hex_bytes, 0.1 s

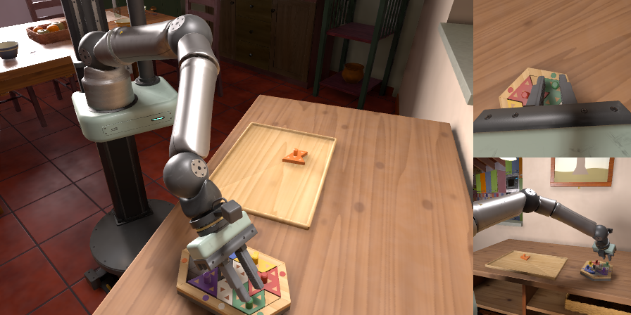R 21 524 361, 48 74 -47, -70 0 -72, 24. Base. Camera 593, 0 57 82, 100 0 0

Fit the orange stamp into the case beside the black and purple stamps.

7EC76E79F7F781680AC94800800800
